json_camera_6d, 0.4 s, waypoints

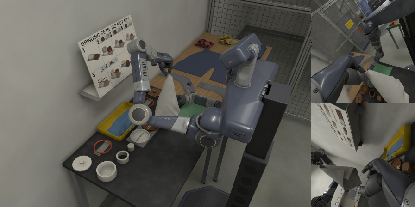R 126 -17 1604, -7 23 -97, -100 -5 6, 27, tips 15 18 124, 15 76 126, 7 44 75, -10 40 66, -21 39 59. L 60 -152 1302, 17 67 72, -88 43 -19, 0, tips 13 -40 125, 17 -52 126, 7 -45 63, -10 -43 56, -22 -42 51. Base. Camera 1170, 1 -78 -63
{"right": {"position": [0.126, -0.017, 1.604], "rotation": [0.038, -0.971, -0.236, -0.997, -0.054, 0.060], "gripper": 0.027, "thumb": [0.015, 0.018, 0.124], "index": [0.015, 0.076, 0.126], "middle": [0.007, 0.044, 0.075], "ring": [-0.010, 0.040, 0.066], "little": [-0.021, 0.039, 0.059]}, "left": {"position": [0.060, -0.152, 1.302], "rotation": [0.439, 0.606, -0.664, -0.882, 0.432, -0.188], "gripper": 0.000, "thumb": [0.013, -0.040, 0.125], "index": [0.017, -0.052, 0.126], "middle": [0.007, -0.045, 0.063], "ring": [-0.010, -0.043, 0.056], "little": [-0.022, -0.042, 0.051]}, "base": [0.000, 0.000, 0.000]}

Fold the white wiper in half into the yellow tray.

{"right": {"position": [0.126, -0.017, 1.604], "rotation": [0.038, -0.971, -0.236, -0.997, -0.054, 0.060], "gripper": 0.026, "thumb": [0.015, 0.018, 0.124], "index": [0.015, 0.075, 0.126], "middle": [0.007, 0.044, 0.075], "ring": [-0.010, 0.040, 0.066], "little": [-0.021, 0.039, 0.059]}, "left": {"position": [0.060, -0.152, 1.302], "rotation": [0.438, 0.606, -0.664, -0.882, 0.432, -0.188], "gripper": 0.000, "thumb": [0.016, -0.053, 0.121], "index": [0.018, -0.039, 0.121], "middle": [0.007, -0.045, 0.063], "ring": [-0.010, -0.044, 0.056], "little": [-0.021, -0.041, 0.051]}, "base": [0.000, 0.000, 0.000]}
